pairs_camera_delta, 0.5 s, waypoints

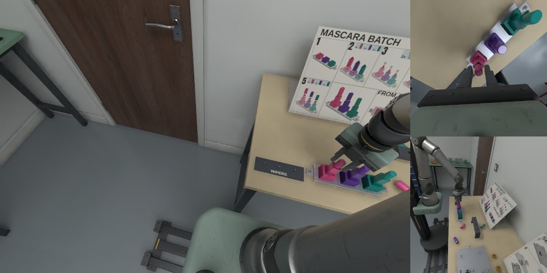R 389 75 554, 0 54 84, 53 72 -45, 27. Base. Camera 1458, 0 -53 -85

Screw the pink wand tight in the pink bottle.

position x=+0 y=+0 z=+0 rotation rx=+0.0 ry=+0.1 rz=+0.1 grip=-17 | base forward=+0 left=+0 turn_left=+0.0
